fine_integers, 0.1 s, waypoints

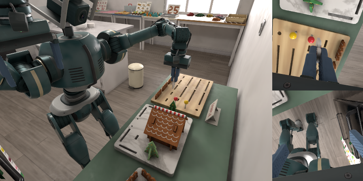R 270 -239 393, 0 0 -100, 0 -100 0, 110. L 418 276 197, 0 0 -100, -99 -14 0, 6. Base. Camera 700 -355 573, -54 64 -55, 77 64 -1
26963,-23925,39278,-31411,14,0,11000,41829,27563,19716,-23754,20556,21,619,0,0,0

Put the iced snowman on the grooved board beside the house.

26968,-23982,39260,-31406,13,-7,11000,41720,22295,21516,-23648,20656,-76,12,31,-10,2
